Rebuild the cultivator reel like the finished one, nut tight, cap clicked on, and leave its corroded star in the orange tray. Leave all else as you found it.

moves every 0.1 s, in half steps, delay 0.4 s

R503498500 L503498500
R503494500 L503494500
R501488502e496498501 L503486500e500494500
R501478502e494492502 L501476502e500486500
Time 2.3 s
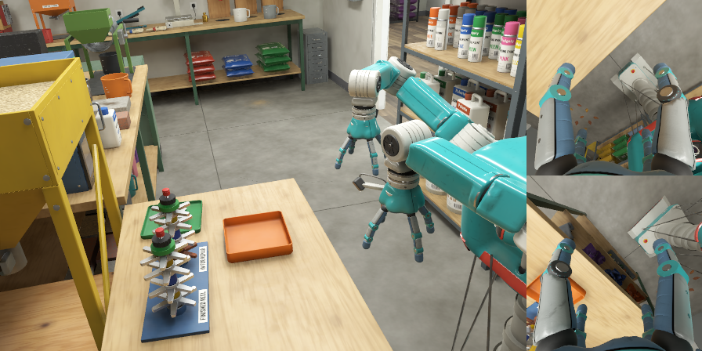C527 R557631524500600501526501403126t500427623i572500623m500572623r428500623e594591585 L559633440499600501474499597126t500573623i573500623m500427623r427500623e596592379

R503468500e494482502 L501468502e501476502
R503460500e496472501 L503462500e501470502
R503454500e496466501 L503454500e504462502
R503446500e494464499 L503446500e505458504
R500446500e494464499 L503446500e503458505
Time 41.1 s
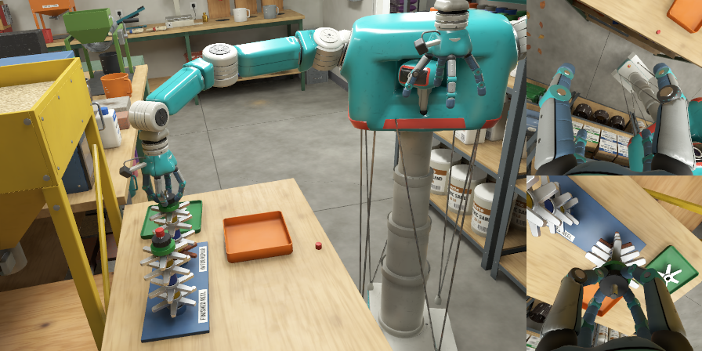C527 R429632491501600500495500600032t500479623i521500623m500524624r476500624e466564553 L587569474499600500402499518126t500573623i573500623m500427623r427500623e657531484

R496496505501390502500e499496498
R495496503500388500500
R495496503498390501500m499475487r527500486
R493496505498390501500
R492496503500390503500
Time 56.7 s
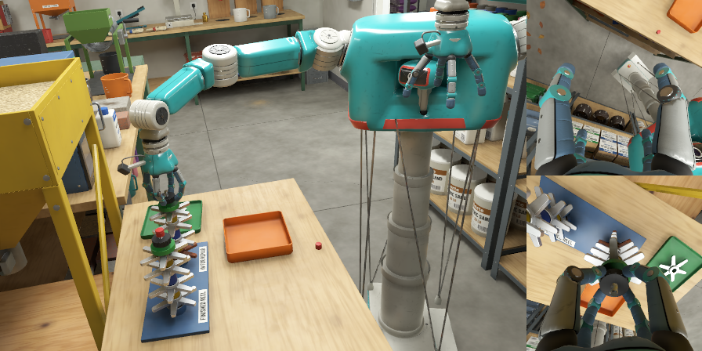C527 R429631492501600500515500599036t500476623i524500623m500525624r474500623e466565553 L587569474499600500402499518126t500573623i573500623m500427623r427500623e657531484

R500496503498392501500
R500494503498388501500i486500494
R500494503500388500500t500511495
R500496503501390502500t500512494i483500492m500480491r520500491e499498498
R500496503500390503500t500514493i481500490m500478489r522500489
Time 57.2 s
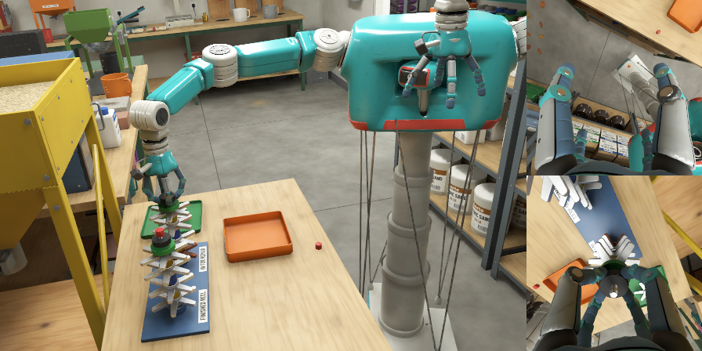C527 R429631492500600500452500587031t500478622i521500622m500523623r476500623e466564553 L587569473499600500402499518126t500573623i573500623m500427623r427500623e657531484

R498494504498390501500t500515492i479500489m500477488r523500488
R497494502498390501500t500515493r523500489
R497494502498388501500
R497494502498388501500e499498498
R497494502500390503500 Le500508497
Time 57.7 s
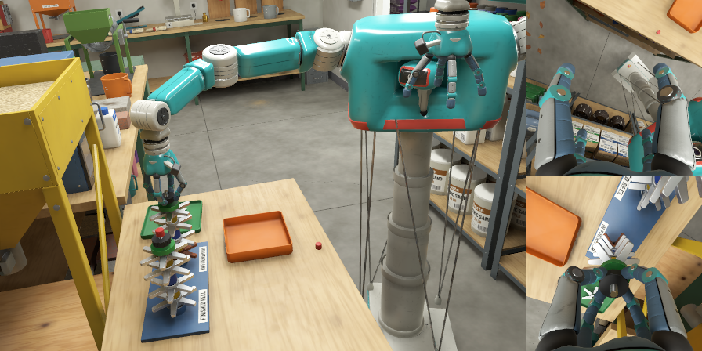C527 R430631492500600501400500504031t500478622i521500622m500522623r477500622e466565553 L587569474499600500402499518126t500573623i573500623m500427623r427500623e657531484

R496494501500390503500
R496494501498390501500
R496494501498390501500
R496494501498388501500
R496494501500388503500e500496497 Le500500500
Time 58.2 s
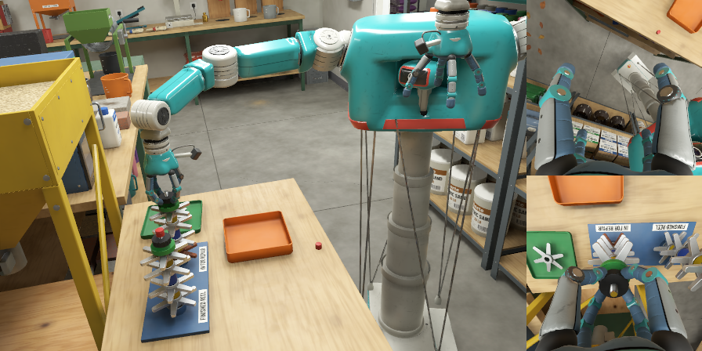C527 R430631492500600500445500416031t500478622i521500622m500522623r477500622e465565554 L587569474499600500402499518126t500573623i573500623m500427623r427500623e657531484

R494494499498390501500
R494494499498390501500
R496494498498390501500
R496494498498390501500
R496494498498390501500e500496497
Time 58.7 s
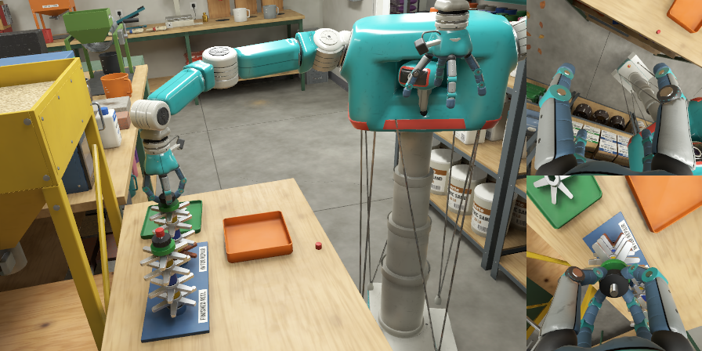C527 R430631492500600501543501410031t500478622i521500622m500522623r477500622e465566554 L587569474499600500402499518126t500573623i573500623m500427623r427500623e657532484

R496494498497388502500
R497494500497388502500
R497494500498390501500
R497494500498394501500
R499494498498412501500
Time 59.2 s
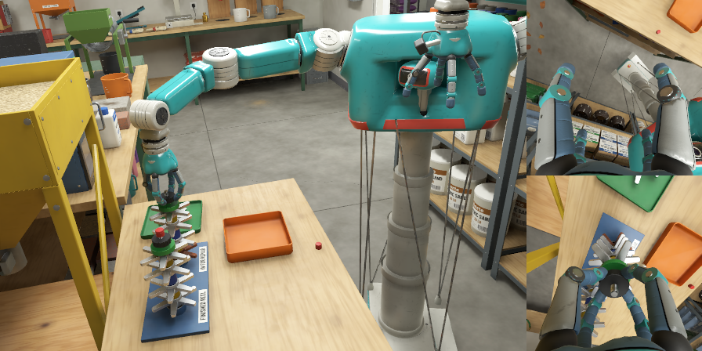C527 R429631492501600501598500479031t500479622i521500622m500523623r477500622e466567553 L587569474499600500402499518126t500573623i573500623m500427623r427500623e657532484

R499494498498434501500
R499494498500464500500
hold
hold
R498494501498504501500t500511495i485500493m501482492r518500492
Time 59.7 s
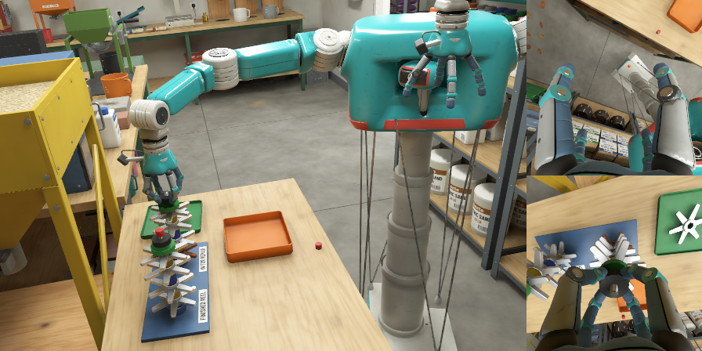C527 R429631492500600500569500572031t500479622i521500622m500523623r477500623e465567554 L587569474499600500402499518126t500573623i573500623m500427623r427500623e657532484

R498494501498510501500t500504498i495500498m500493498r506500498
R497496500498514501500t500499500i501500500m500501500r499500500
R500496500500524500500t500498500i502500500m500502500r498500500
R500496500500556500500t500497500i503500500m500502500r498500500e500490497
R500496500499590498500t500496500i504500500m500503500r497500500
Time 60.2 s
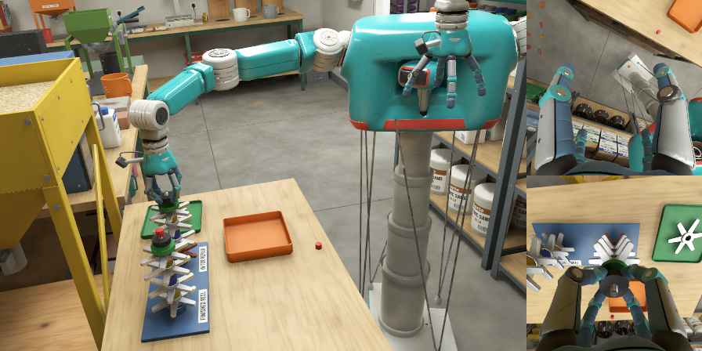C527 R429631492500600500562500578031t500478622i521500622m500523623r476500623e465567554 L587569474499600500402499518126t500573623i573500623m500427623r427500623e657532484

R500496500499606498500
R501498502500606500500m500501499
R500498503500606500500i502500500
R500498503500606500500t500499501r499500500
R501498502500608497500t500498501i502500501
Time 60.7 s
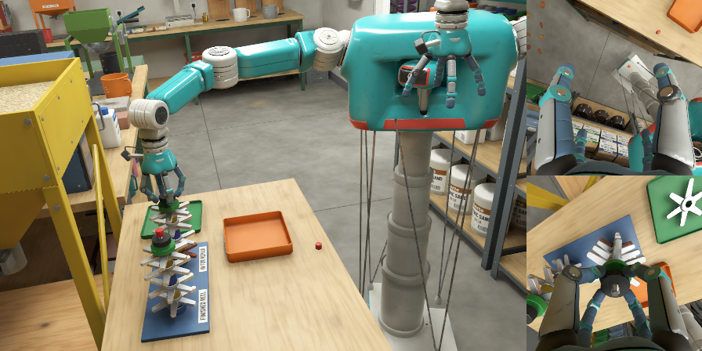C527 R429630492500600500592500538040t500474622i526500622m500528623r473500623e465566554 L587569474499600500402499518126t500573623i573500623m500427623r427500623e657531484

R501498502500608497500m500501500e502494499
R501496502500606500500t500499500
R501496502500606500500i501500500
R501498502499608498500
R500498503500606497500
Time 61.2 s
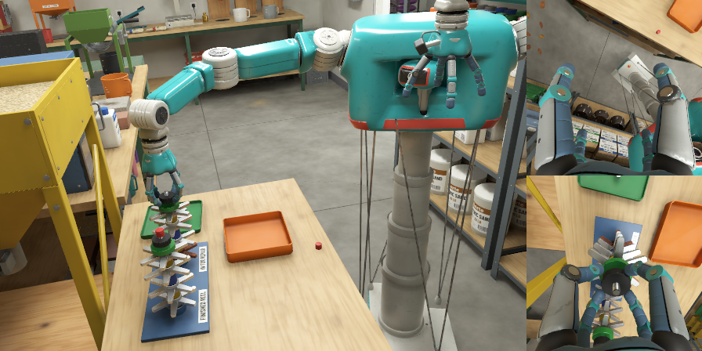C527 R429631491500600500583500444044t500472623i528500623m500529623r471500623e465567554 L587569474499600500402499518126t500573623i573500623m500427623r427500623e657532484

R500496503502606499500
R500496500500606500500
R501496502499608498500e500494500 Le500500500
R501498502499608498500
R500496503500606500500
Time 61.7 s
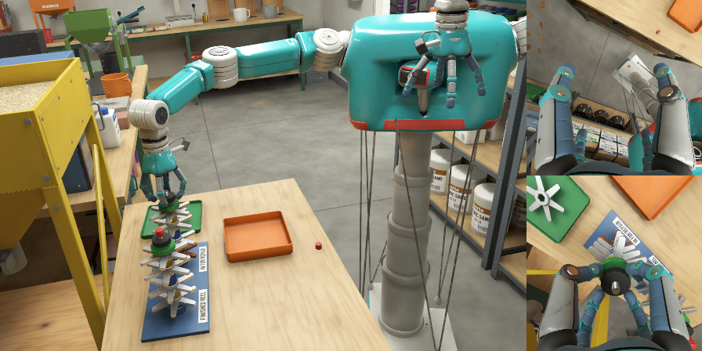C527 R429631492500600500508500400045t500471623i529500623m500529623r471500623e465566554 L587569474499600500402499518126t500573623i573500623m500427623r427500623e657532484

R501498502500606500500
R501498502500608500500
R501498502499608498500
R501496502500606497500e500494497
R500496503500606497500
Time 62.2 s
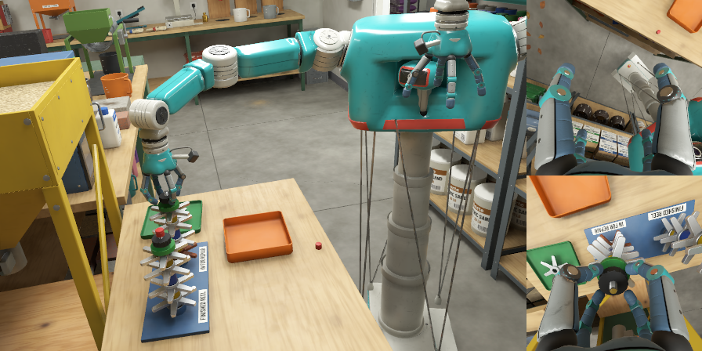C527 R429630492500600500416500446045t500471623i529500623m500529623r471500623e466565553 L587569474499600500402499518126t500573623i573500623m500427623r427500623e657532484

R500496500500608500500
R501498502500608500500
R501498502500606500500
R500498503500606500500
R500498503499606498500e502494499 Le500500500
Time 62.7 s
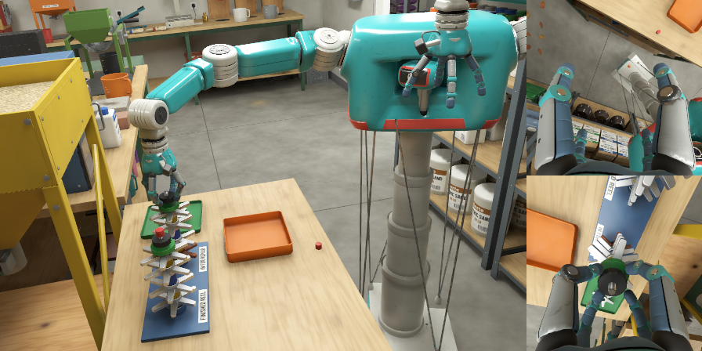C527 R429630492500600500409500541045t500471623i529500623m500529623r471500623e466565553 L587569474499600500402499518126t500573623i573500623m500427623r427500623e657532484

R501496502499604498500
R501496502500586500500
R501496502500564500500
R500496503500536500500
hold
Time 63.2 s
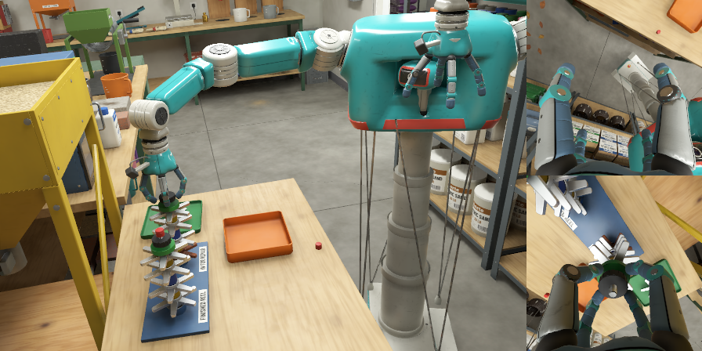C527 R429631492500600500484500599045t500471623i529500623m500529623r471500623e466564553 L587569474499600500402499518126t500573623i573500623m500427623r427500623e657532484

R501498502
hold
hold
hold
R501498502500496500500t500505500i495500500m500496500r505500500
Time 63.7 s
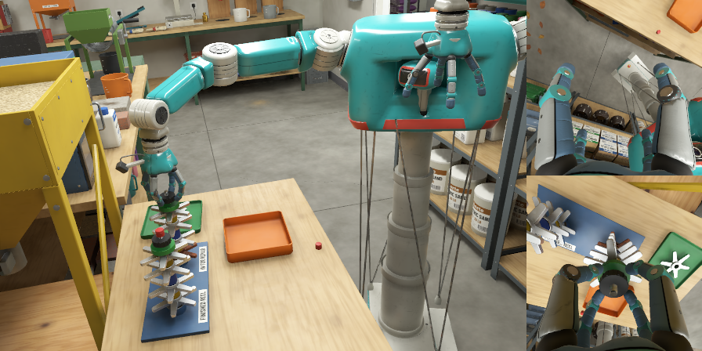C527 R429630492500600500524500597045t500471623i529500623m500529623r471500623e466564553 L587569474499600500402499518126t500573623i573500623m500427623r427500623e657532484

R501498502500492500500
R500496503500490500500t500505500i495500500m500496500r505500500
R500496503500490500500t500505500i495500500m500496500r501500500
R498498501500490500500t500505500i495500500m500501500
R500498503500486500500t500500499i495500500
R500498503500470500500t500499500i497500500
R501498504500450500500t500508497i491500496m500489497r512500496
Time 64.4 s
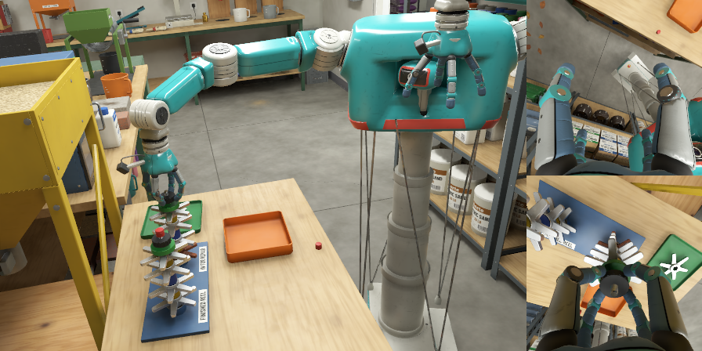C527 R429631492500600500519500598038t500476623i525500623m500527623r474500624e466564553 L587569474499600500402499518126t500573623i573500623m500427623r427500623e657532484

R501496502500424500500t500515494i484500492m500481493r521500491
R500496503498402501500i484500492m500482493
R500496503498392501500t500514494i484500492r520500491e498498501
R500494503500390503500i483500492m500483493r521500491
R498496504501390502500t500516492i480500489m500481491r523500489
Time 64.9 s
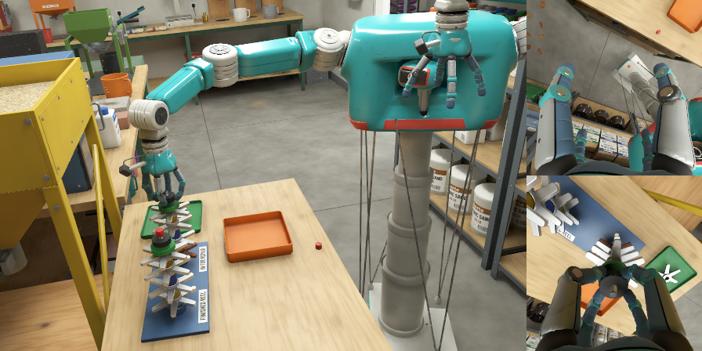C527 R429631491500600500495500600035t500477623i521500623m500526623r474500624e466564553 L587569474499600500402499518126t500573623i573500623m500427623r427500623e657532484

R496496505500390500500t500517491i478500488m500478489r525500487
R496494505498390501500r525500488
R496494505500388503500m500479490
R493494505500388503500r524499488e500496503
R493494505500390503500e500496500
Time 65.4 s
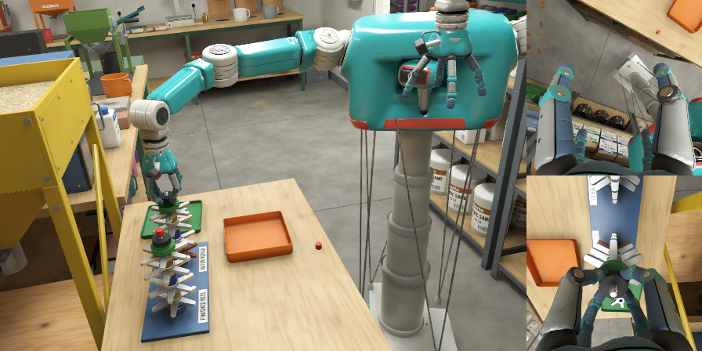C527 R429631491500600500415500552031t500479623i520500623m500523622r476500623e466565553 L587569474499600500402499518126t500573623i573500623m500427623r427500623e657531484

R492494503498390501500e498494501
R492494503498390501500
R492494503498390501500
R491494501498390504500
R493494500498390504500i478499488r524499489
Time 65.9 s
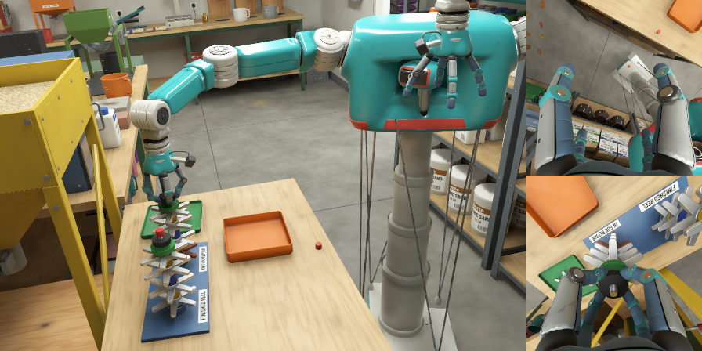C527 R430631491500600501411500454030t500479623i520500622m500523622r476500623e466565553 L587569474499600500402499518126t500573623i573500623m500427623r427500623e657532484

R493494500497390502500i478499488r523499489
R492494499498390501500i478499488r523498489
R493494497498390501500i478498488r523498489
R493494497497388502500t500517492i478498488m500478489r523498489e500496497 Le500500500
R495494496497388502500i478498488r523498489
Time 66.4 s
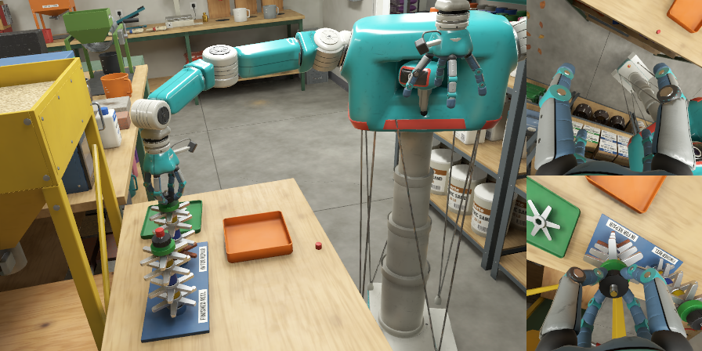C527 R430631492500600501493501400030t500479623i520500623m500523622r476500623e465566554 L587569474499600500402499518126t500573623i573500623m500427623r427500623e657532484

R495494496497390502500i478498488r523498489
R497494495498390501500i478498488r523498489
R498494497498388501500i478498488r523498489
R498494497498388501500i478498488r523498489
R499494496497390502500i478498488r524498488e499496498
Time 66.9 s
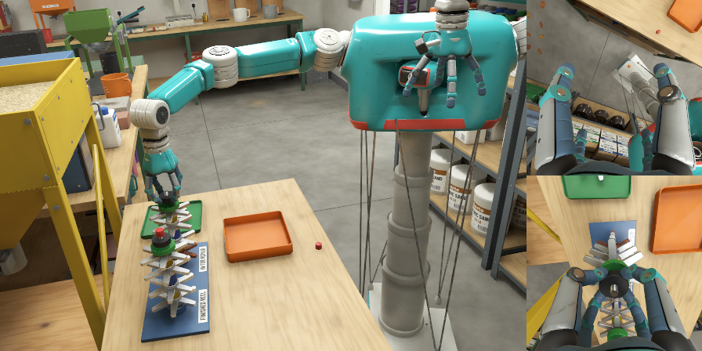C527 R429631492501600500582500443030t500479623i520500623m500523622r476500623e465566554 L587569474499600500402499518126t500573623i573500623m500427623r427500623e657532484

R500494497497394502500i478498488r524498488
R500494497498410501500i478498488r524498488
R500496497500434500500i478498488r524498488
R502496499500464500500i478498488r524498488
Ri478498488r524498488
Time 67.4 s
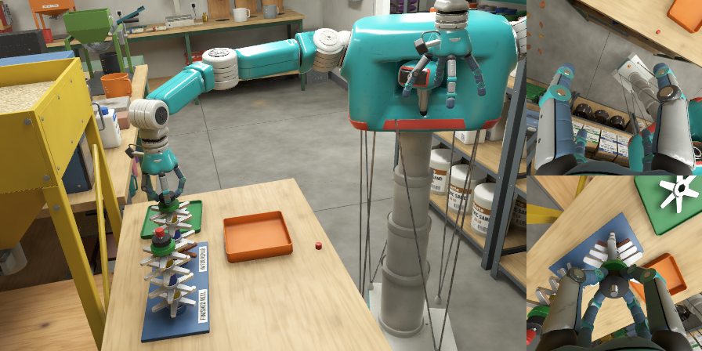C527 R429631492501600501595499531030t500479623i520500622m500523622r476500623e465567554 L587569474499600500402499518126t500573623i573500623m500427623r427500623e657532484

Ri478498488r524498488
Ri478498488r524498488
Rt500513494i483498492m500483492r518498492
R500496500498504501500t500504498i494499498m500494498r507499498
R500496500498510501500t500499500i501500500m500501500r499500500
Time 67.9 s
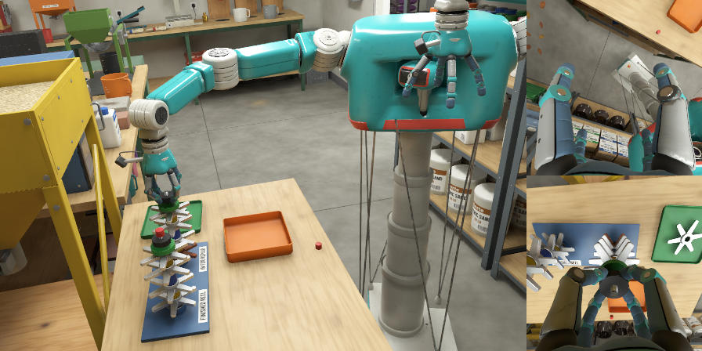C527 R429630492500600501561499579030t500479623i520500622m500523622r476500623e466567553 L587569474499600500402499518126t500573623i573500623m500427623r427500623e657532484

R500496500500514500500t500498500i502500500m500502500r498500500
R500496500499524498500t500497500i503500500m500503500r497500500
R500496500499554498500t500496500i504500500m500503500r497500500
R501496502500586500500t500495500i507500500m500505500r496500500
R501498502502600499500t500496500m500505500r498500500e503494500
R501498502502604499500t500497500m500503500
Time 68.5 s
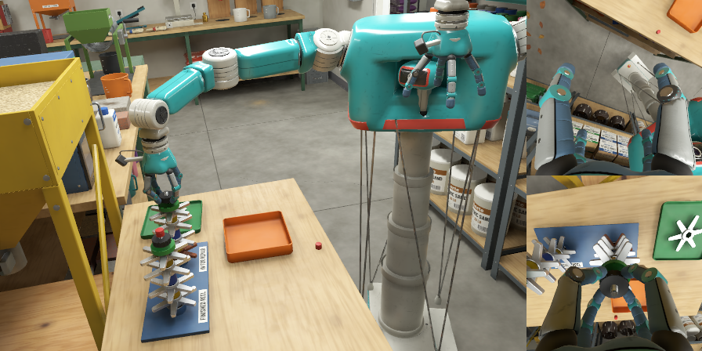C527 R429630492500600500567500574036t500477623i522500623m500526623r473500623e465567554 L587569474499600500402499518126t500573623i573500623m500427623r427500623e657532484

R500496503500604500500i501500500m500499500
R501498502500604500500
R500498503499604498500
R501498502499604498500
R500496503500604500500e500494500 Le500502500
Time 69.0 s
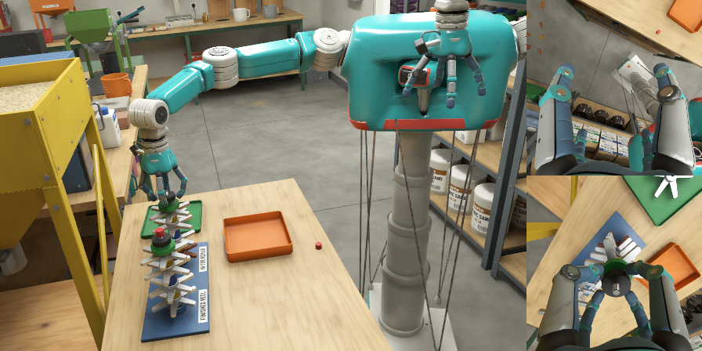C527 R429630491500600500600500502047t500471623i529500623m500532623r470500623e466566553 L587569474499600500402499518126t500573623i573500623m500427623r427500623e657531484

R500496503502606499500
R501496502500606497500
R503498500499604498500
R501498502500604500500
R500496503500604500500e499494498
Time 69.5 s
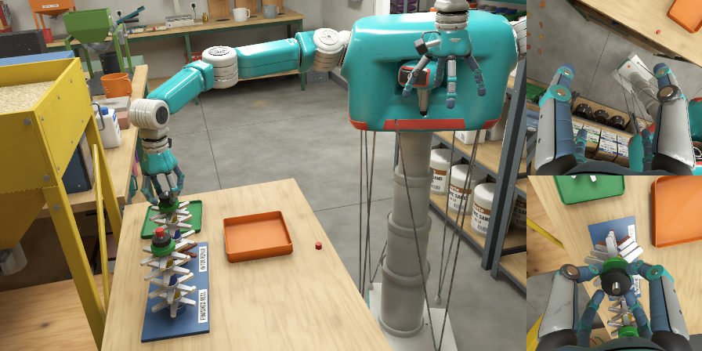C527 R429630492499600500558500419046t500471623i529500623m500530623r470500623e465566554 L587569474499600500402499518126t500573623i573500623m500427623r427500623e657532484

R501498502499604498500
R501496502499604498500
R500498503502604499500
R500498503502604499500
R501498502500604500500
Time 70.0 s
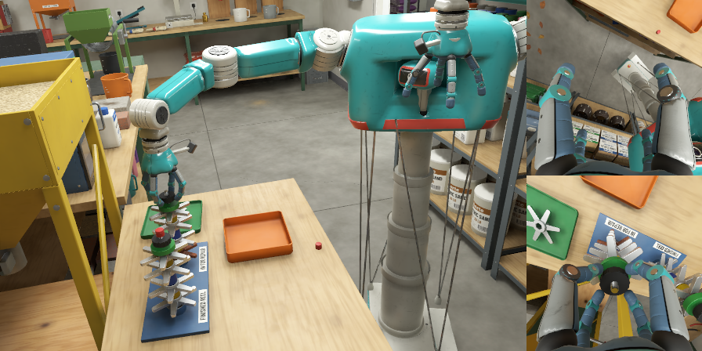C527 R429630492500600500466500406046t500471623i529500623m500530623r470500623e465565554 L587569474499600500402499518126t500573623i573500623m500427623r427500623e657532484

R501496502500604500500e498494501
R500496503499604498500
R500496503499604498500
R501498502500604500500
R501498502500602500500
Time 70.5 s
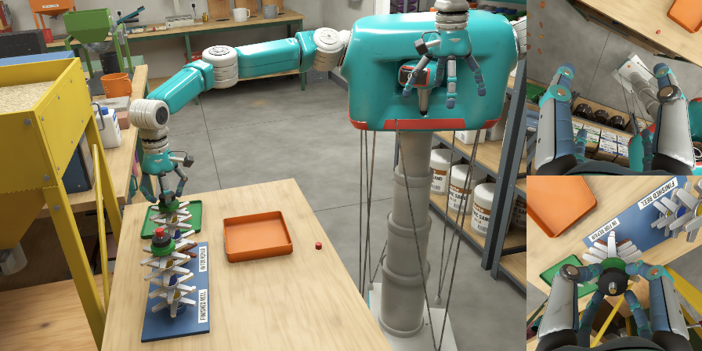C527 R429630492500600501403500474046t500471623i529500623m500530623r470500623e466566553 L587569474499600500402499518126t500573623i573500623m500427623r427500623e657531484

R501498502499584498500e500494497 Le500500500
R500496500499564498500
R500496500500536500500
R501498502
hold
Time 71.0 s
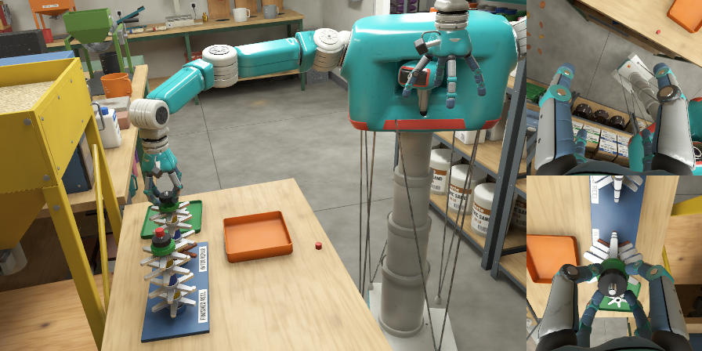C527 R429630492500600500422500563046t500471623i529500623m500530623r470500623e466565553 L587569474499600500402499518126t500573623i573500623m500427623r427500623e657532484

hold
R500496503500496500500t500504500i496500500m500497500r505500500
R500496503500492500500i495500500m500496500r506500500
R501498502500490500500t500504500i495500500m500496500
R501498502500490500500t500505500i495500500m500496500r501500499
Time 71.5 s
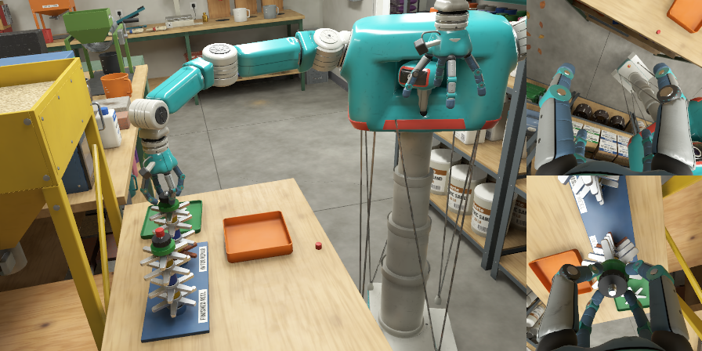C527 R429630491500600500438500579046t500471623i529500623m500530623r470500623e466564553 L587569474499600500402499518126t500573623i573500623m500427623r427500623e657532484

R501498502500490500500t500499500i495500500m500496500
R500498503500486500500i495500500m500496500
R500496503500470500500i495500500m500496501
R500496503500450500500i500500499m500496500
R501498502498426501500m500495500
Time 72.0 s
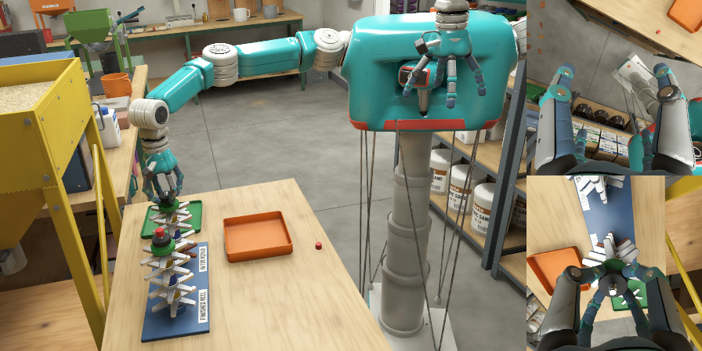C527 R429630491500600500432500574037t500475623i523500623m500525623r473500624e466564553 L587569474499600500402499518126t500573623i573500623m500427623r427500623e657532484

R501498502498408501500i498500499m500498499
R501496502500400503500t500506498i489500496m500491496r508500497
R503494500501400502500t500512496i482500493m500484492r515500494
R501494502500398500500t500513495i480500491m500482491r517500493e499496498
R501494504500398500500t500513495i480500490m500481491r517500493
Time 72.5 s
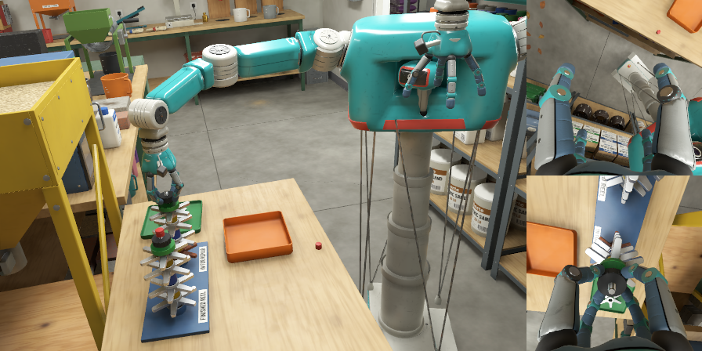C527 R429630492500600500407500536035t500473623i522500623m500521624r473500623e466565553 L587569474499600500402499518126t500573623i573500623m500427623r427500623e657532484

R501494504498398501500i479500489m500480490r518500492
R499494506500398503500t500515494i476500488m500478489r520500492
R499492506500398503500t500516493i474500486m500477487r522500490
R497492507501398502500
R497492507501400502500r521500490
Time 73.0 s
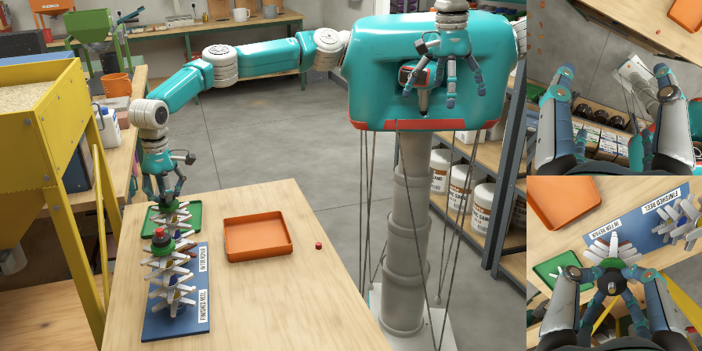C527 R429630491500600500416500446032t500475623i521500623m500520623r476500622e466565553 L587569473499600500402499518126t500573623i573500623m500427623r427500623e657531484

R496492508500400503500e500494503 Le500502500
R495492506498398501500e500492503
R495492506500398503500
R493492507500398503500
R492490506500398503500
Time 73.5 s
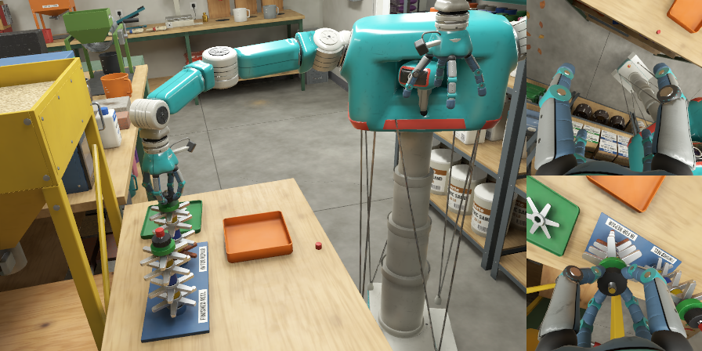C527 R430630491500600500493500400031t500475623i521500623m500520623r476500622e466566554 L587569473499600500402499518126t500573623i573500623m500427623r427500623e657531484

R492490506500400503500
R491490504497400502500
R491490504497398502500
R490490503498398504500e500494503
R491490501500400503500e502490499
